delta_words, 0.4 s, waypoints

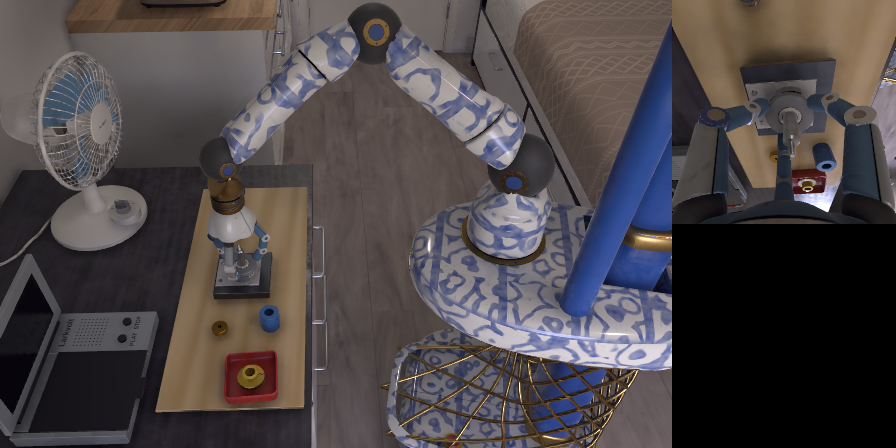R -201 852 796, -1 100 0, 84 1 -55, 50, tips 0 -28 147, 32 19 146, -29 17 146. Base. Camera 911, -1 69 73, 100 1 0

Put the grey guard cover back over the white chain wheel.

R right 0 tipaway 0 open 11t500491500i506503500m495503500 B500501500
